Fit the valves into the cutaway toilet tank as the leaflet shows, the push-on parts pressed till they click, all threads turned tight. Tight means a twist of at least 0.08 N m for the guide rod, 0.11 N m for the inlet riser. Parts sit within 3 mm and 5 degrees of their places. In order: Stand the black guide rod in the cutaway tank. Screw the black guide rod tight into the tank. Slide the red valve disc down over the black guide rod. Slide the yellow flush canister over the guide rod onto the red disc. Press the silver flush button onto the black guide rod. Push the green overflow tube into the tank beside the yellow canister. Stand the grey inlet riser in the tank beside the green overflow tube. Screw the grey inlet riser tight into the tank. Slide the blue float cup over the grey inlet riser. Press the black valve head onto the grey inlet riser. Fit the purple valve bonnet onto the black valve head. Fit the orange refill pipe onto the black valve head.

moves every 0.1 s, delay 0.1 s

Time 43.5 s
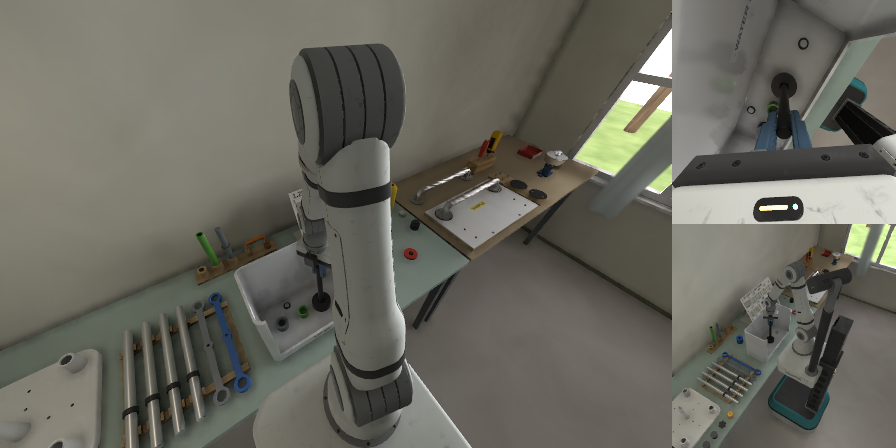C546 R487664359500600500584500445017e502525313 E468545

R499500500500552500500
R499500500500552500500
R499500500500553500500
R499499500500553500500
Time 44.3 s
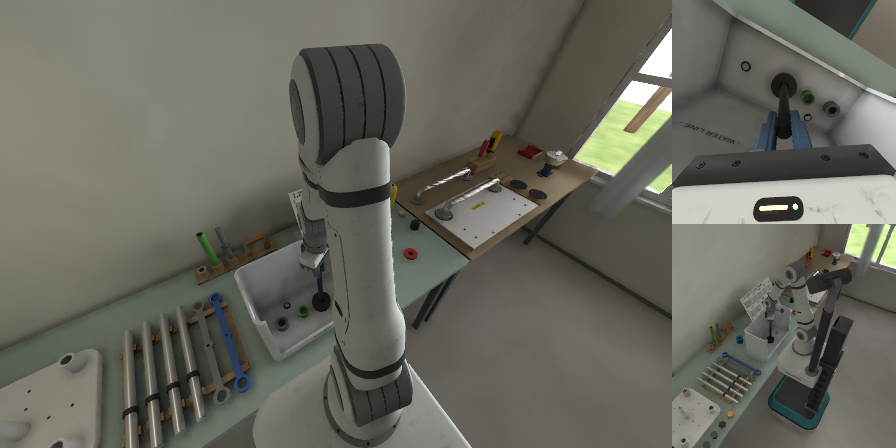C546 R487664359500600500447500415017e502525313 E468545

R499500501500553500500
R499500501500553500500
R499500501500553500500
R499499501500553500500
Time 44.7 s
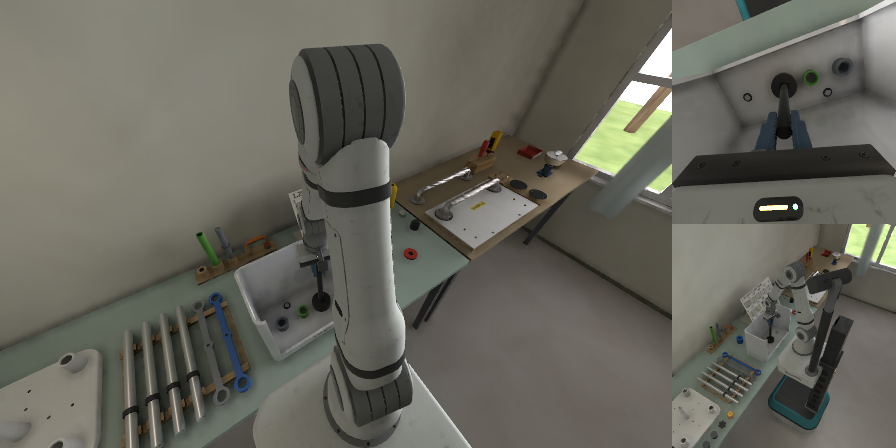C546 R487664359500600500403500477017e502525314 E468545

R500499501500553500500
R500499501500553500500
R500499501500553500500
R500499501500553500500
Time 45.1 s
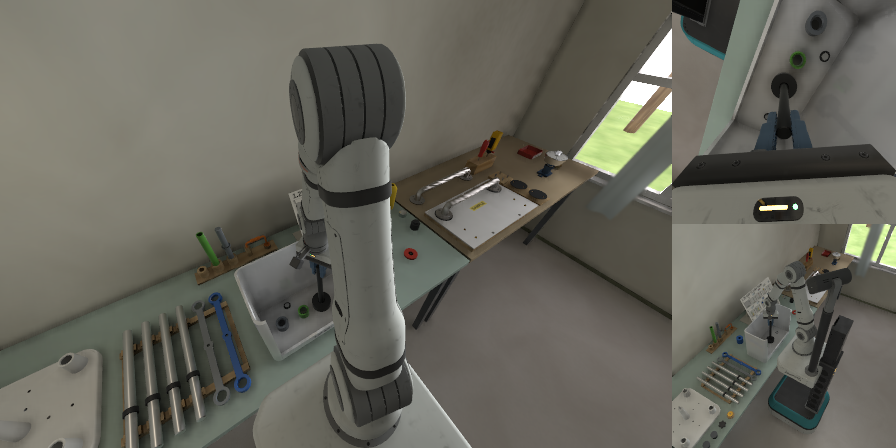C546 R487664359500600500415500552017e502525313 E468545

R500500501500552500500
R500500501500548500500
R501500501500542500500
R501499501500536500500
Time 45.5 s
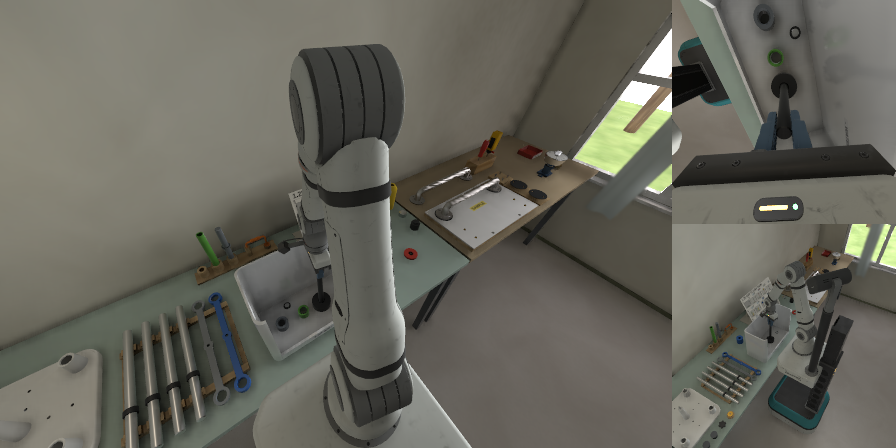C546 R487664359500600500477500597017e502525314 E468545

R501499501500530500500
R501499500500524500500
R500499500500518500500
R499500500500511500500
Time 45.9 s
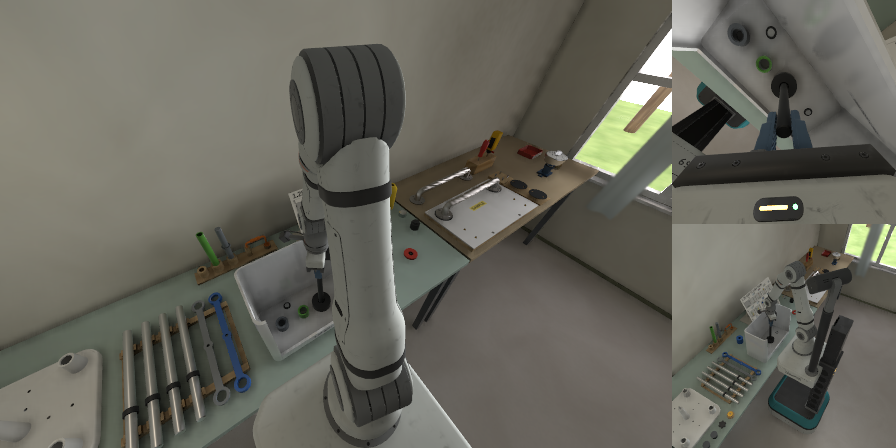C546 R487664359500600500510500599017e502525314 E468545

hold
hold
R500500500500500500514
hold
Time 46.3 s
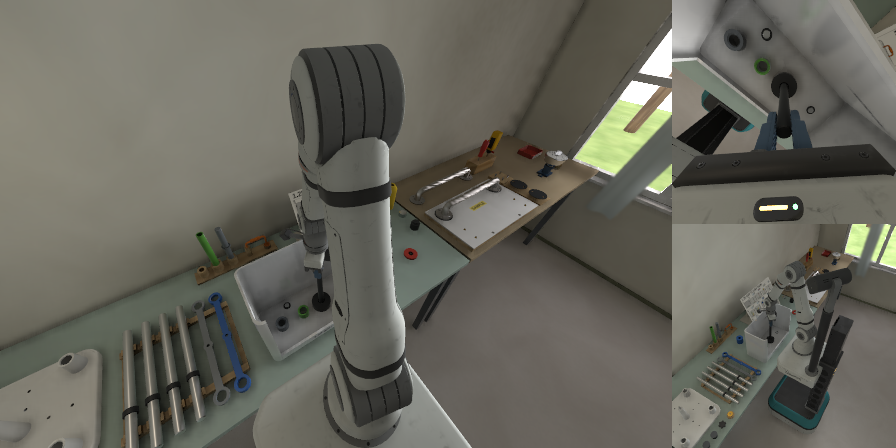C546 R487664359500600500516500599017e501525314 E468545

hold
hold
R500498500
R500489500
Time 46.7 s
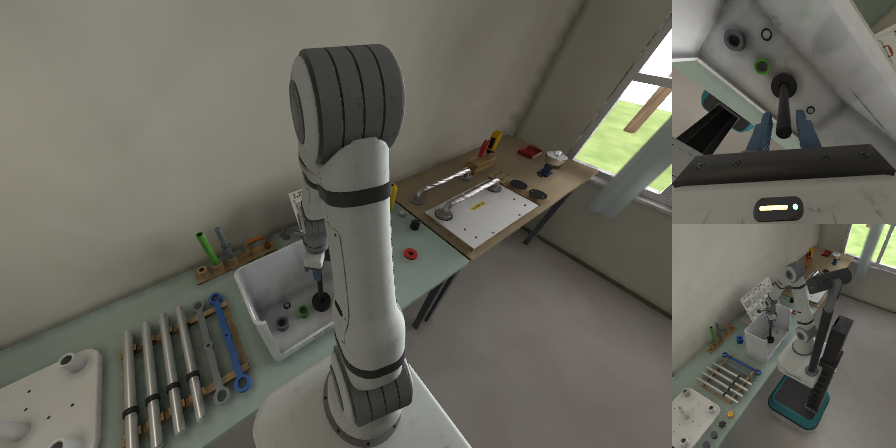C546 R487664359500600500516500599031e502525314 E468545

R500480500501499500540
R500476500503494501540
R500476501504487501540
R500479503506484501500
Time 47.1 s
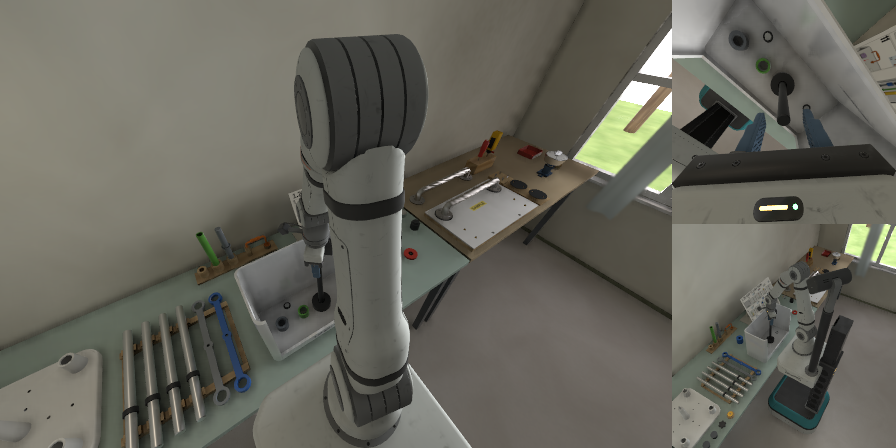C546 R487656359499600503510497599053e504522306 E468545

R500483504507482501500
R501485505507482501500
R502486507508482500500
R502487509508483499500
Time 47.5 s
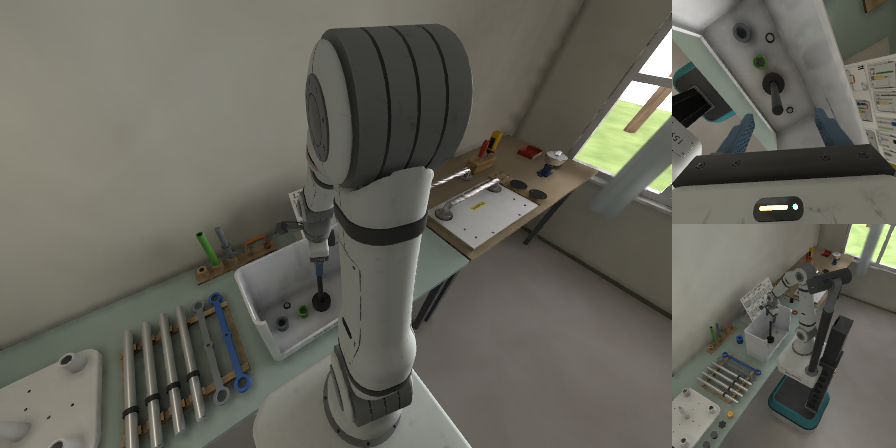C546 R487648362496599514481486597080e508519294 E468545

R502487510508483499500
R503487512508483499500
R504487513509483498500
R504488514509483497500
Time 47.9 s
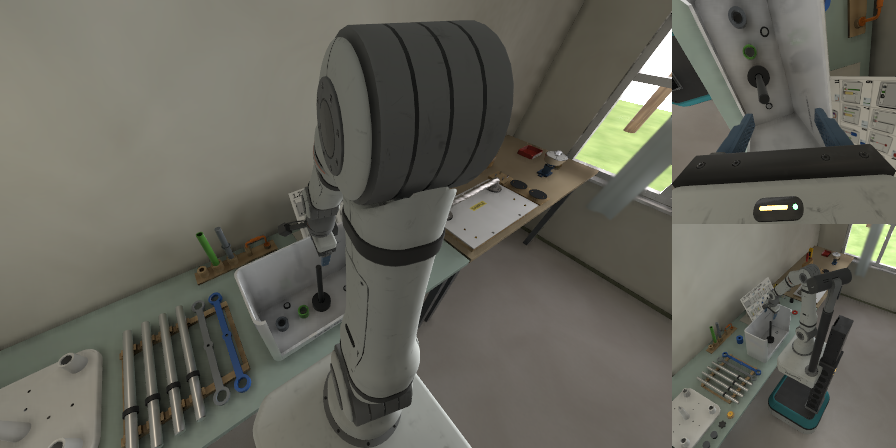C546 R488643366493597523460476588080e509518290 E468545

R504489514509483496500
R504489515509483496500
R504488515509484496500
R505488516509484495500
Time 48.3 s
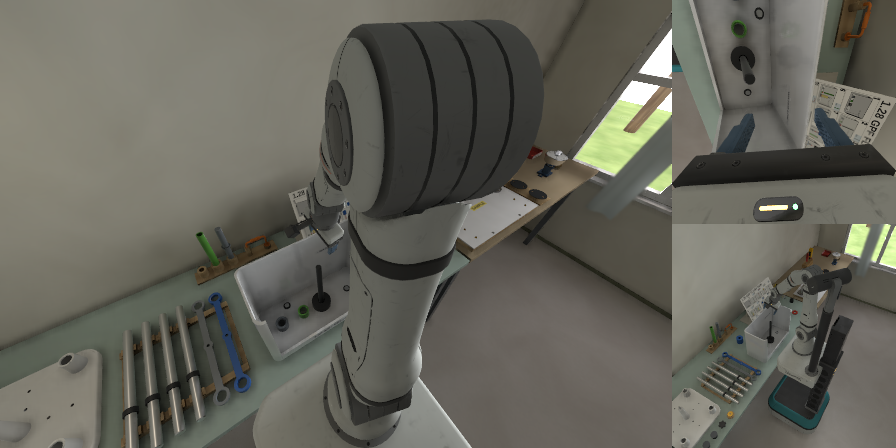C546 R490637373491593535435468569080e511518286 E468545

R505489516510484494500
R504489516510484493500
R504489515509485493500
R505488515509485493500
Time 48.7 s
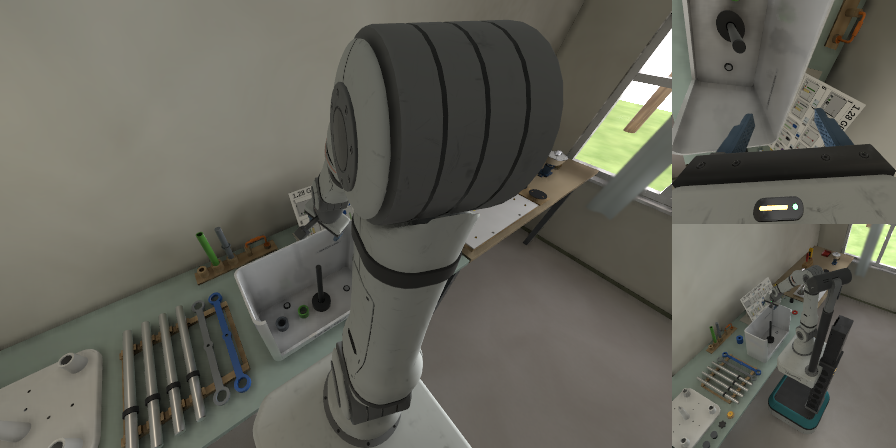C546 R492633379491589545418467547080e512518285 E468545

R505488515510485492500
R504489514510486491500
R504491513509486491500
R504494512509486491500
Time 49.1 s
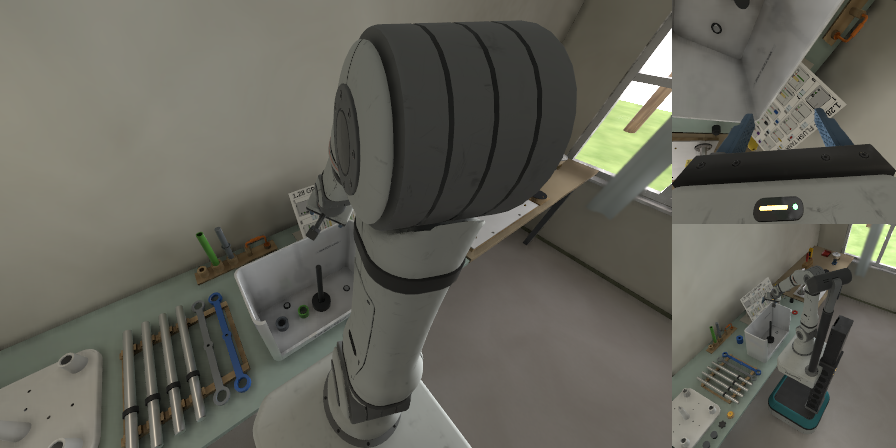C546 R494628385491583555407474524080e512518284 E468545

R504497511509486491500
R503500509509486490500
R502503508509486490500
R502506506509487490500
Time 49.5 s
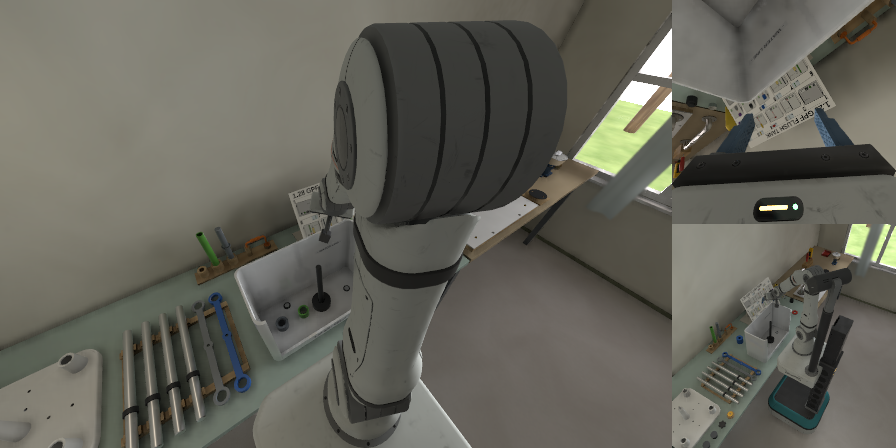C546 R495628389490577562401484504080e512518285 E468545

R502508504509488490500
R501507502507491492500
R500506501505494494500
R500503500502496497500
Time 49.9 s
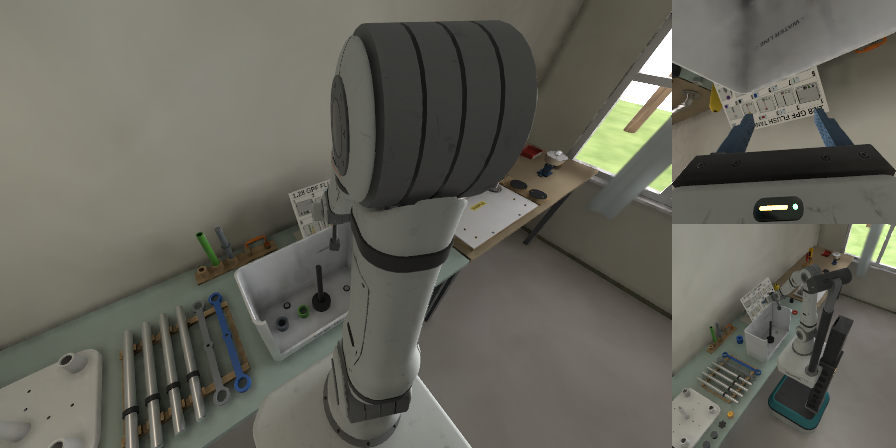C546 R496631391489571569401498487080e511518288 E468545

hold
R501500500500500500500
hold
R500500500
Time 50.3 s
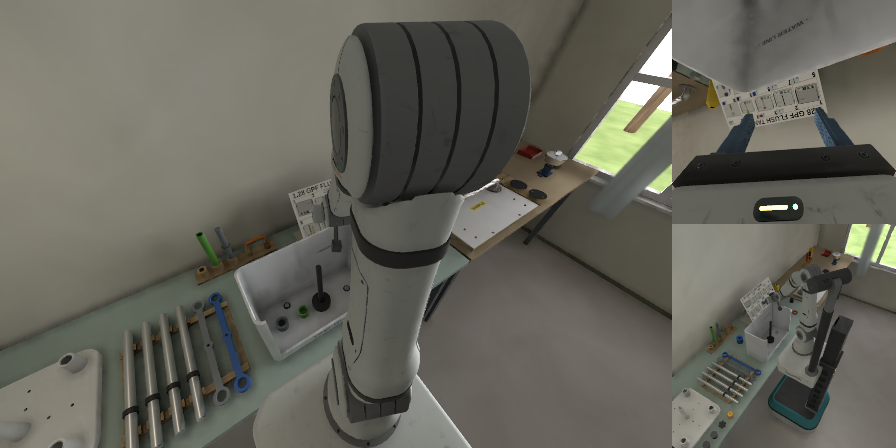C546 R496631391489571570401500485080e511518290 E468545

hold
hold
B500500503
B499500509
B499500518
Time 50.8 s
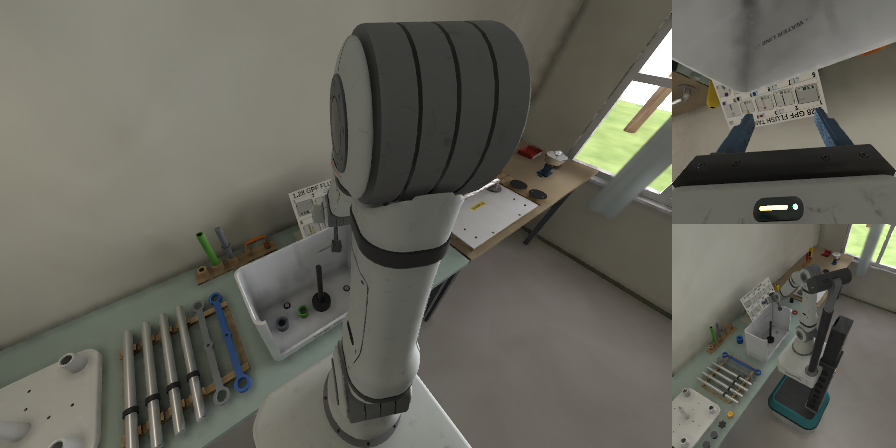C546 R496631391489571570401500485080e511518290 E468545

B499500529
R499500500 B498500538
B497500548
B497500557
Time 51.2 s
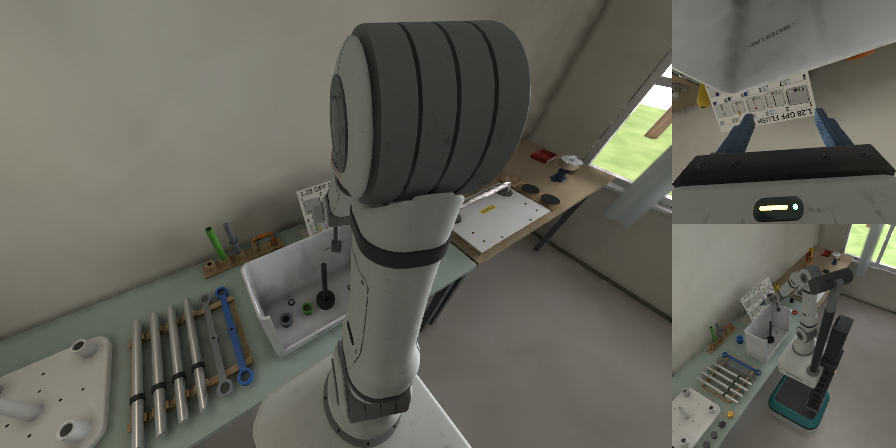C546 R496631391489571570401500485080e511518289 E468545

R499500499 B497501565
B496501573
B496501581
B496501588
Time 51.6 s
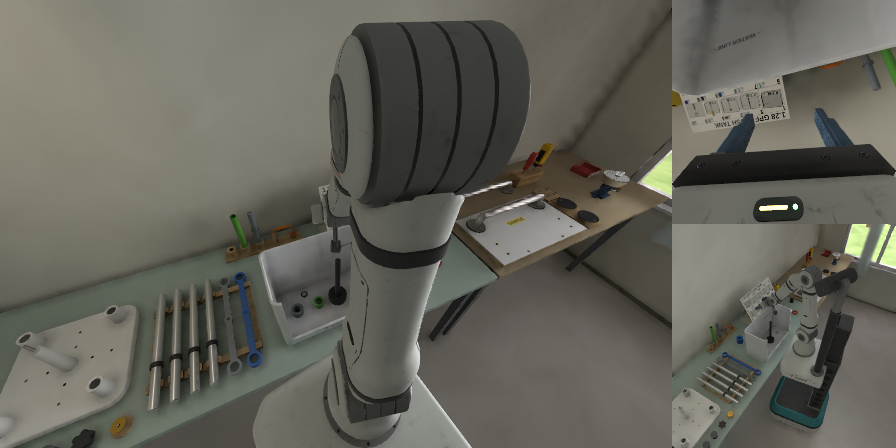C546 R495631391489571570401500485080e511518290 E468545

B496501596
R499500500 B496501602
B496502609
B496502613
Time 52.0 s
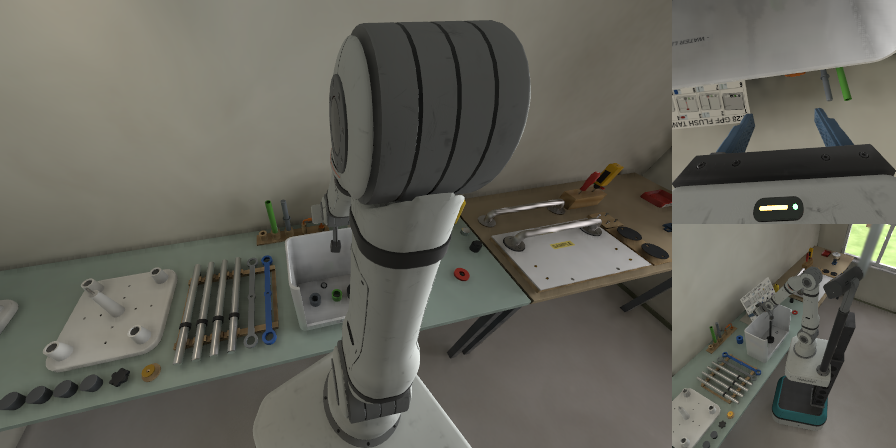C546 R495631391489571570401500485080e511518290 E468545

B494500617
B494502620
R499500500 B496505620
B493502620
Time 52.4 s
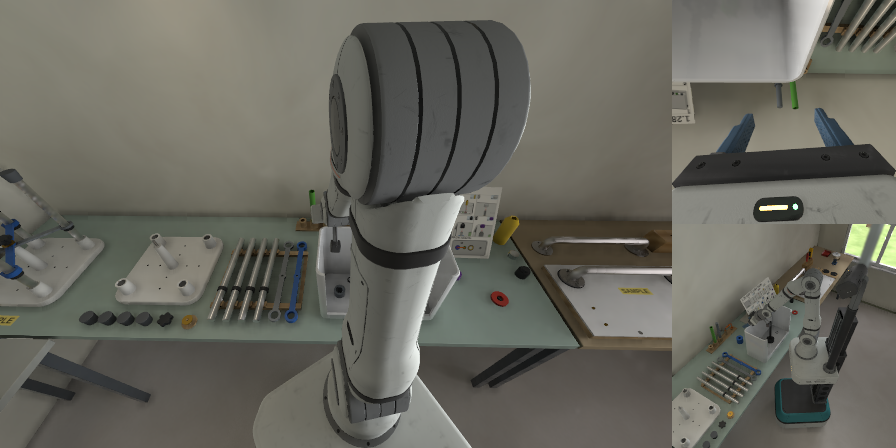C546 R495631391489571570401499485080e512518290 E468545

B491500621
B495506614
R492501501500499499500 B494505613
R500500500 B493501611
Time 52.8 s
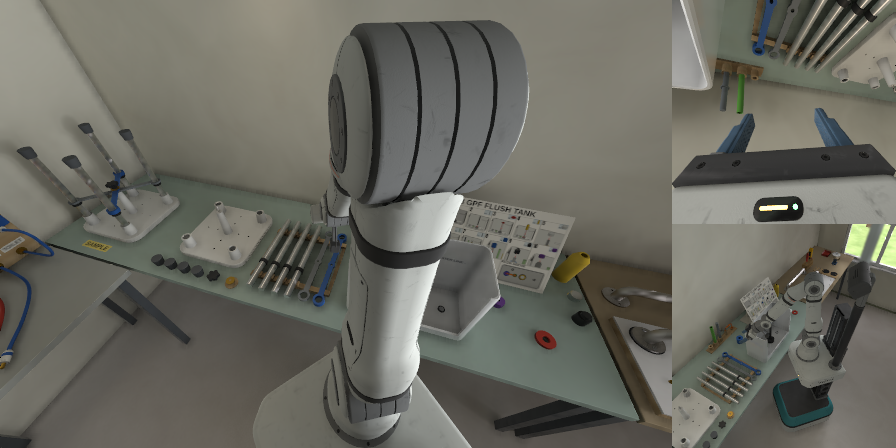C546 R496631391490571570401501485080e514518290 E468545

B495506610
B496507604
B493502596
B495504597
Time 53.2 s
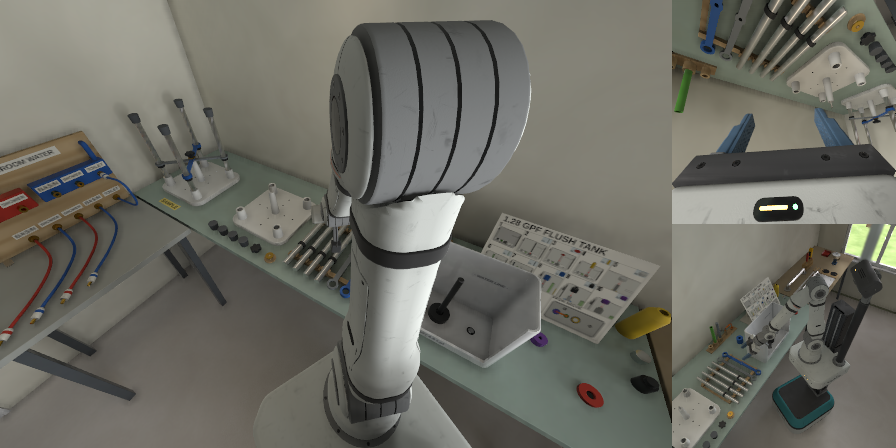C546 R495631391489571570401500484080e511518290 E468545

B498508589
B495503578
R508499500 B494502577
B494506570
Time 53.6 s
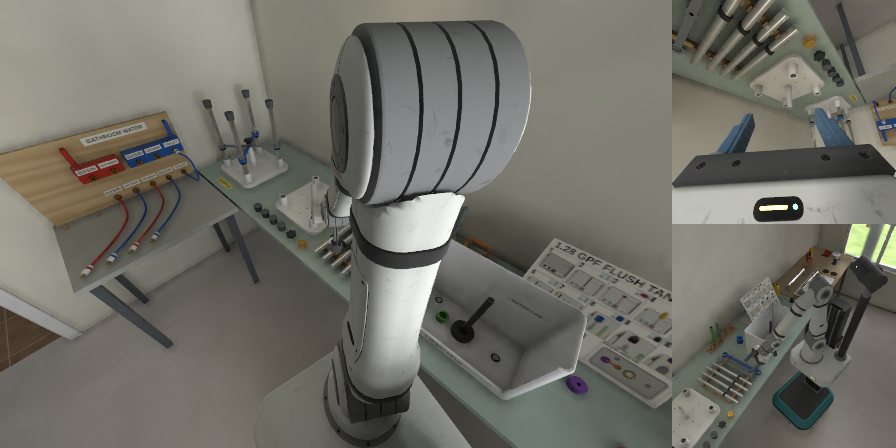C546 R495631391489571570401500484080e510518290 E468545

B493505568
B493505566
B496507558
B497507551
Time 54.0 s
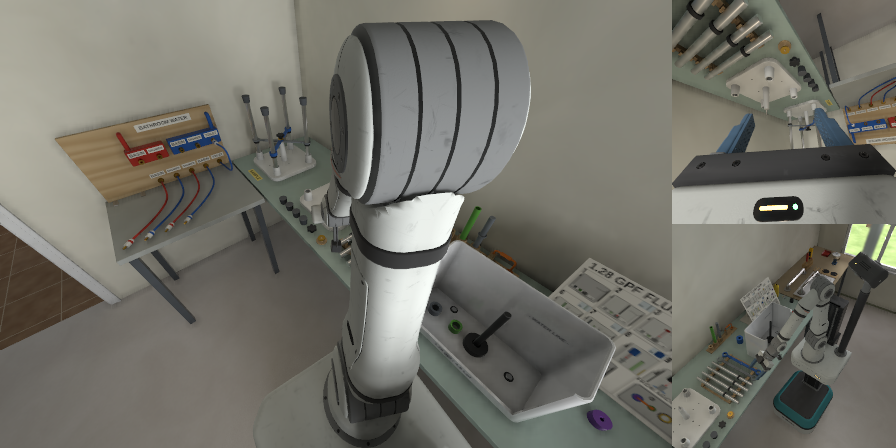C546 R495631391488571570401499484080e510519290 E468545

B497506541
R505499500 B497507533
R500500500500501500500 B498507524
B497507517
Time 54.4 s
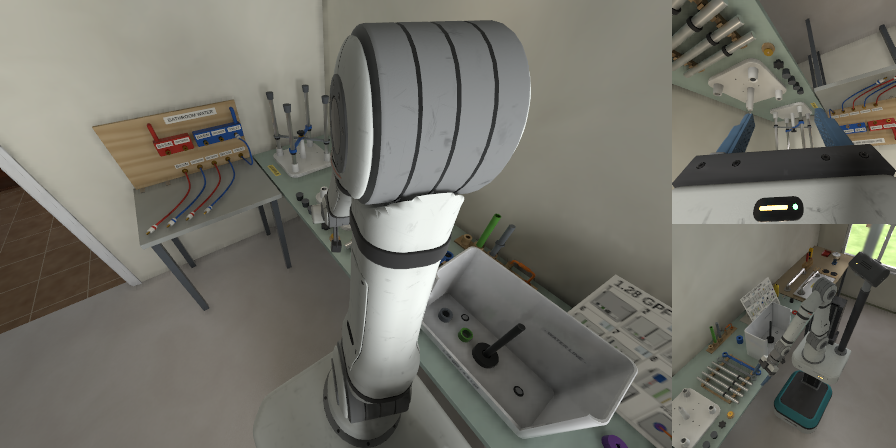C546 R496631391489571570401500485080e512518289 E468545

R502500500 B493507511
B486507508
B478507508
B470506509
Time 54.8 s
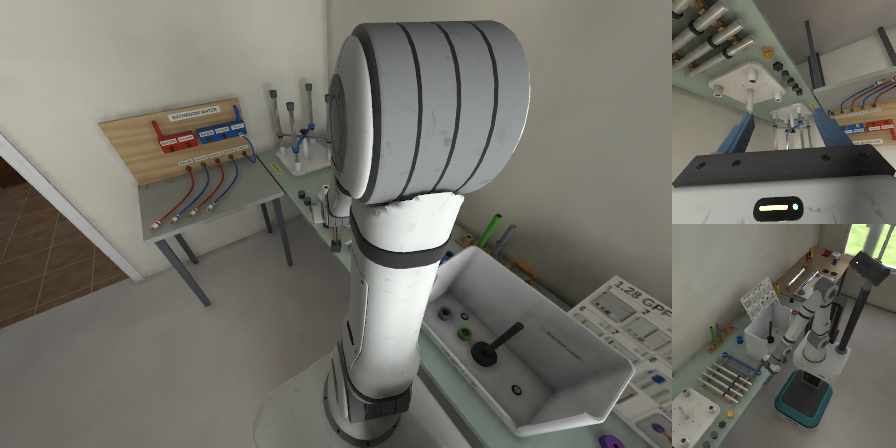C546 R496631391490571570401500485080e512518289 E468545

B462505513
B456505514
B452504514
B448503515
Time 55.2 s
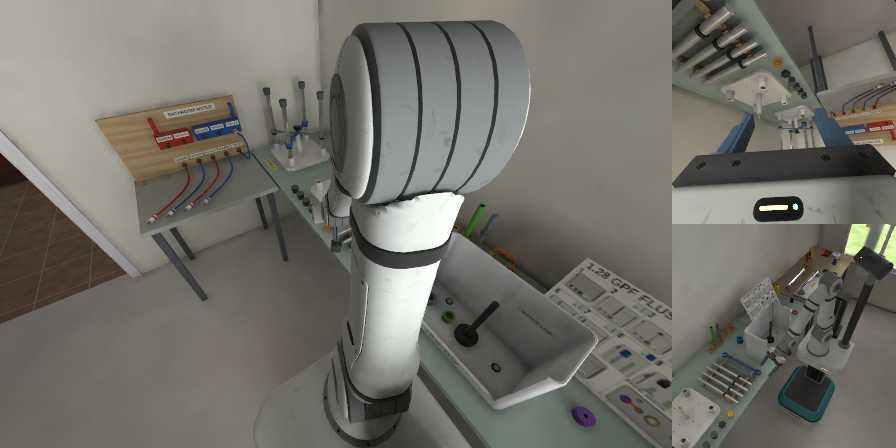C546 R496631391489571570401500485080e510518292 E468545

B446503515
B445502515
B445501515
B447501515
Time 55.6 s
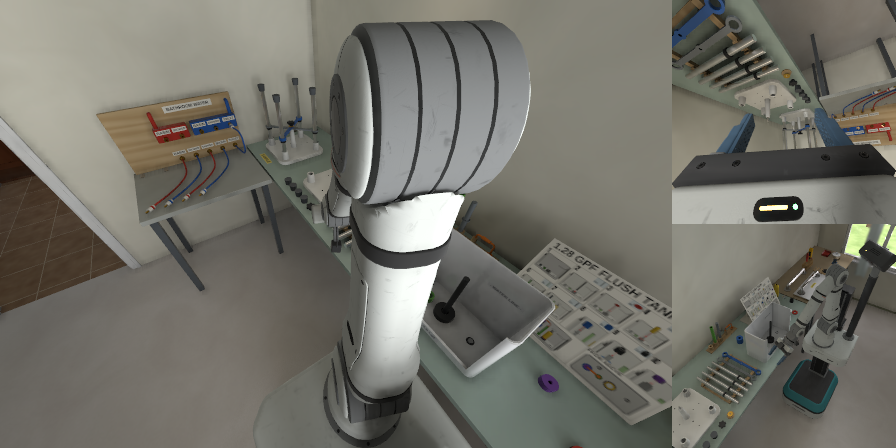C546 R496631391489571570401500485080e511518290 E468545

B450500515
B455500515
B461500515
B468499515
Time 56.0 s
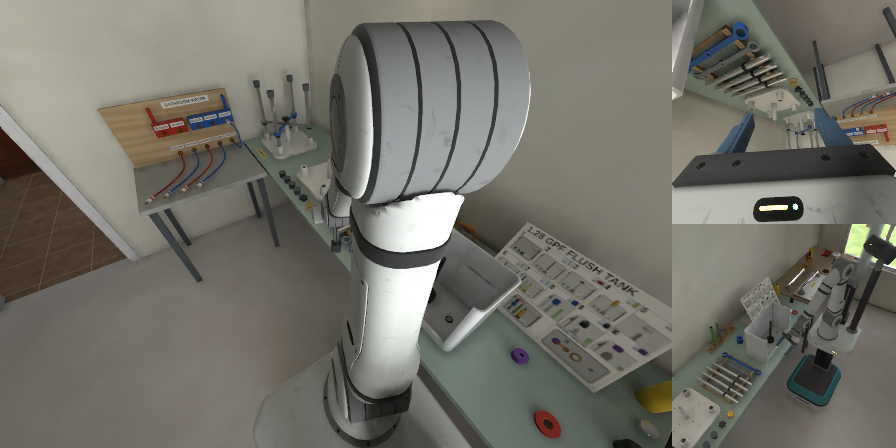C546 R496631391489571570401500485080e511518290 E468545

B476499515
B484499514
hold
B498498506
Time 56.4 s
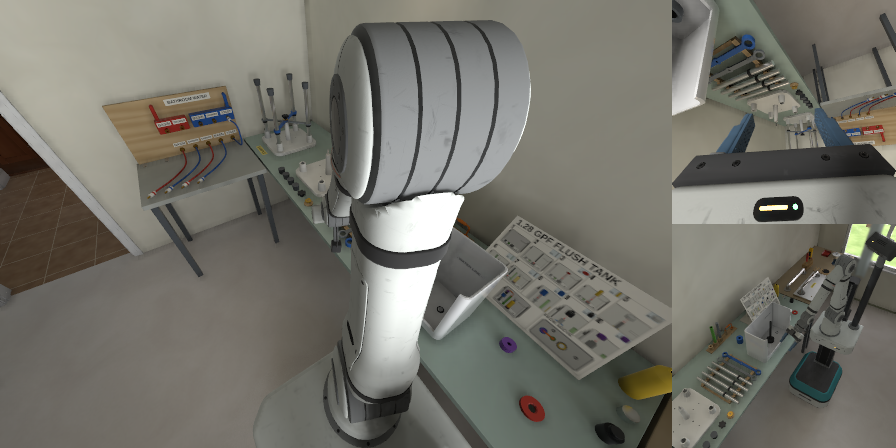C546 R496631391489571570401500485080e511518290 E468545

B500498498
B500498489
B499498477
R501500500 B498498464
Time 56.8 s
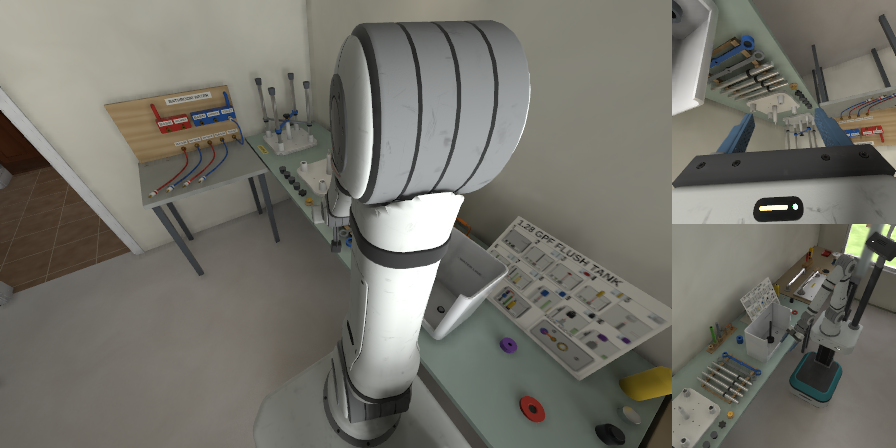C546 R496631391489571570401500485080e511518290 E468545

B498498452
R501500500 B497498444
B497498435
R501500500 B497498426
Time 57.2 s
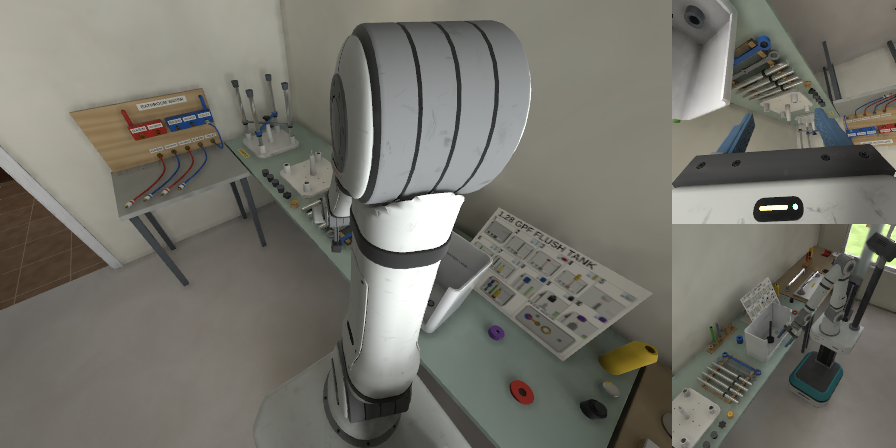C546 R496631391489571570401500485080e511518289 E468545

B496498418
R501500501 B496498411
B496497403
B496497397
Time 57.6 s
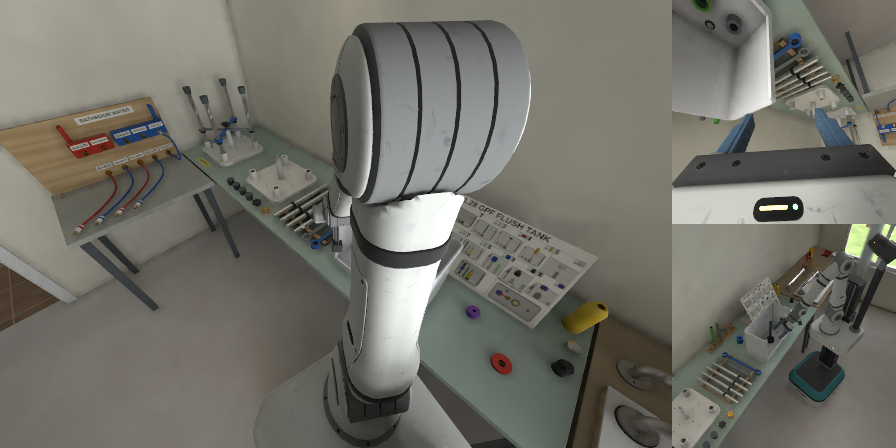C546 R496631391489571570401500485080e511518290 E468545

B495498391
B494497386
B495495382
R502501503 B493497377
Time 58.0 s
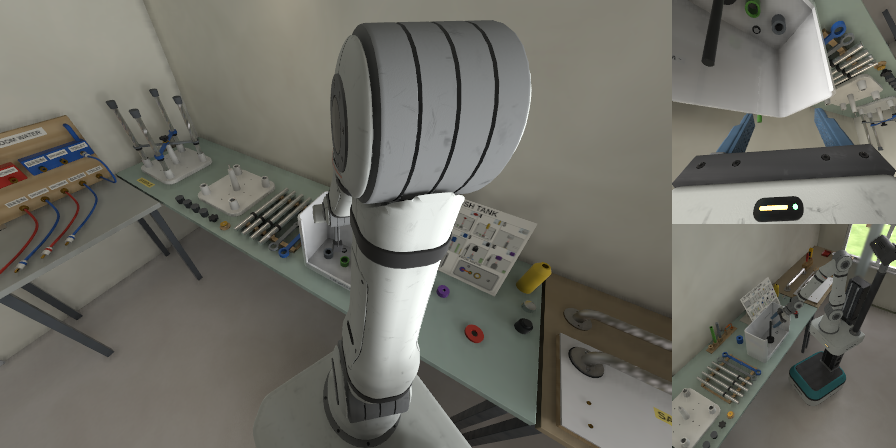C545 R496631391489571570401500485080e511518290 E468545

B492498373
R500498496 B495493375
B495494377
B493498379
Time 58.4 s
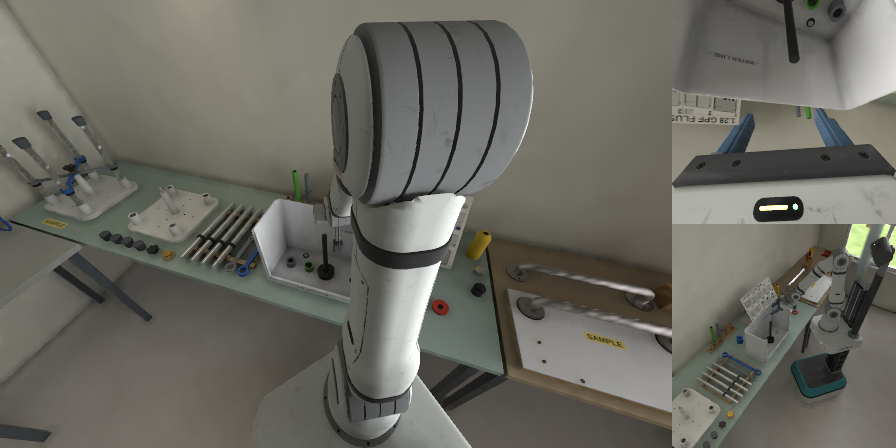C546 R496632390489571569401500485080e510518288 E468545

B495494380
B497491384
B493497390
B495495391
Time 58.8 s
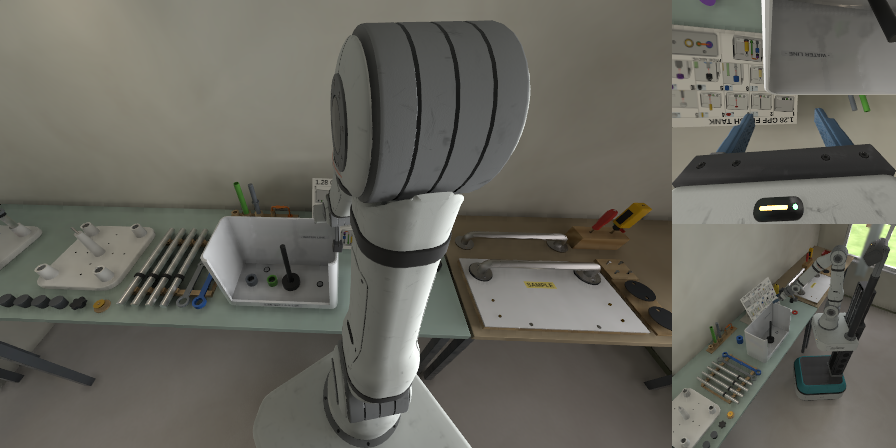C546 R496633390489571569401499485080e510519288 E468545

B498490401
R502505510 B494495408
B492496410
B494491417
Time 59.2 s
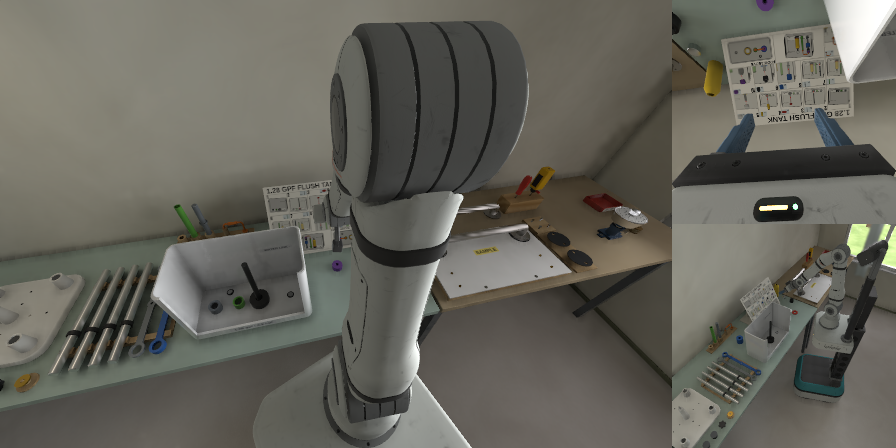C545 R496631391489571570401500485080e511518291 E468545

B493491418
B491494420
B493491426
R501501502 B495489432
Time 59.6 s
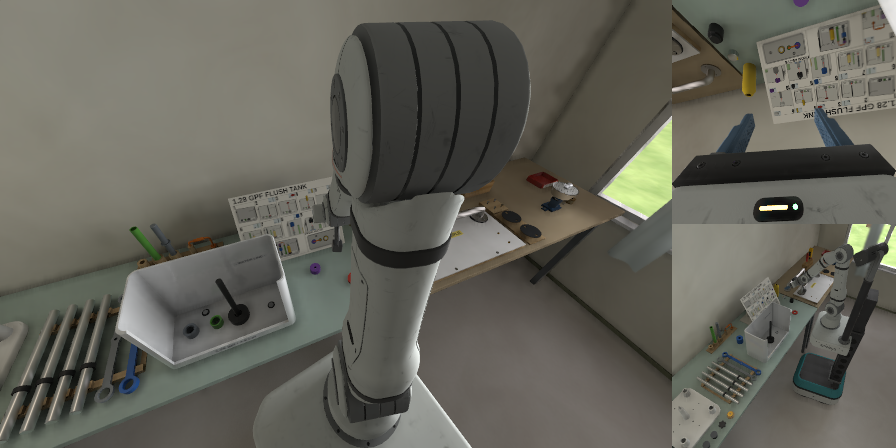C545 R497630391489570570401500485080e512518291 E468545

B494490438
B495490445
B496488454
R501502503 B497489462
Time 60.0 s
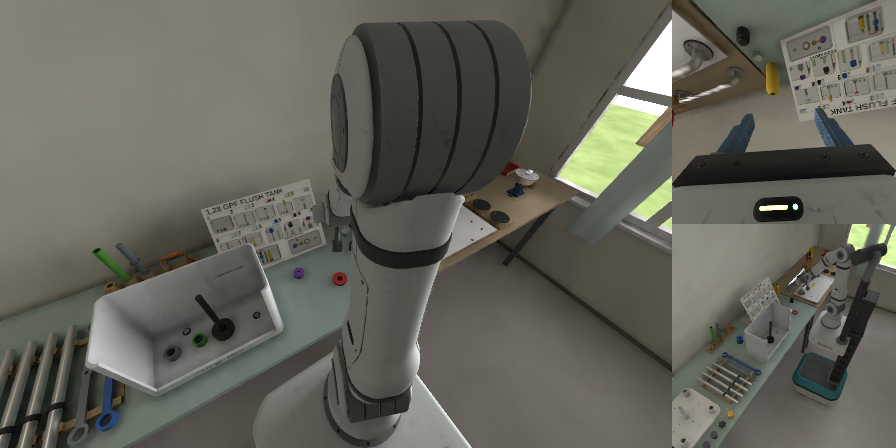C545 R496631391489571570401500485080e511518290 E468545

B497489469
R499499498
hold
R498500500
